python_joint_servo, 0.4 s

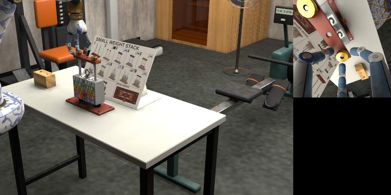R joints 57 26 61 93 -23 75 -111, 494 -90 263, -1 -1 -100, -48 88 0, 42, tips 0 -29 146, 25 15 147, -25 15 146. Torso joints 512. Base. Camera -611 -1532 773, 68 62 -39, 67 -74 0
arm.servo_j([0.988, 0.451, 1.057, 1.627, -0.409, 1.310, -1.937])
arm.gripper.move(0.042)
arm.move_thumb(0.000, -0.029, 0.146)
arm.move_index(0.025, 0.015, 0.147)
arm.move_middle(-0.025, 0.015, 0.146)
torso.move(0.512)
base.move(0.000, 0.000, 0.000)

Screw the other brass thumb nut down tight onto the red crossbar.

arm.servo_j([1.076, 0.538, 1.227, 1.636, -0.519, 1.348, -2.590])
arm.move_middle(-0.025, 0.015, 0.147)
